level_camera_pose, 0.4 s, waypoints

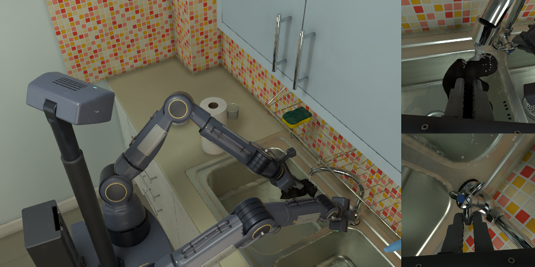R 477 1277 908, 60 73 33, 20 -54 82, 12. L 300 1188 998, 69 71 15, 22 0 -98, 10. Base. Camera 1339, -3 68 73, 100 4 0
R619819477560573533520446582012 L575797500569571515522500402010 B500500500

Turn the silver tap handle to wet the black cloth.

R619819478560573534519446582000 L576797500569571515521500402006
